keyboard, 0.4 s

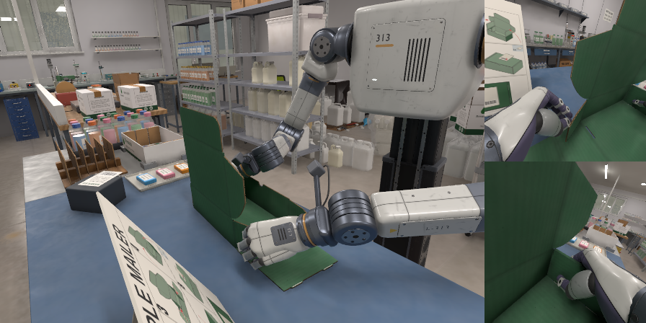R -120 400 799, -48 87 -9, -71 -33 62, 1, tips 24 47 120, 20 65 125, 4 59 124, -12 59 122, -28 61 110. L 2 375 529, -34 68 65, 93 12 36, 0, tips 15 -43 123, 21 -53 126, 4 -52 125, -13 -51 121, -28 -53 109. Base. Camera 428, -2 35 94, 100 5 0

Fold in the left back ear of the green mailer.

R> x1 L> d13 r2 w50 k7 q5 j2
